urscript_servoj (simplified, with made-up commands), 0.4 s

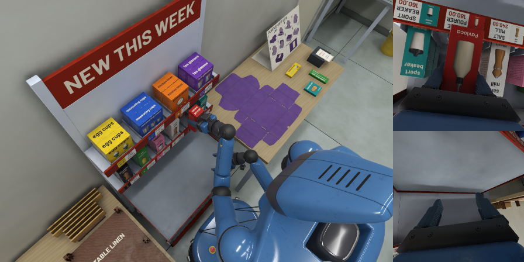R joints 8 -25 143 32 -79 -38, 398 -142 830, 63 44 -64, -57 82 0, 79. L joints -50 40 100 -43 -89 29, 597 -161 1070, 89 0 -45, 0 100 0, 60. Torso joints 538. Base. Camera 191 387 2160, 28 -40 -87, -74 -67 7
right: servoj([0.1349, -0.4321, 2.4924, 0.5601, -1.3766, -0.6548])
right: rq_move(41)
left: servoj([-0.8712, 0.7024, 1.7499, -0.7584, -1.5511, 0.5071])
left: rq_move(93)
set_torso([0.538])
set_base([0.000, 0.000, 0.0000])

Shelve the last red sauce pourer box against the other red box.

left: servoj([-0.7915, 0.7711, 1.5872, -0.6955, -1.4486, 0.5345])
left: rq_move(101)
set_base([0.000, 0.000, -0.0001])
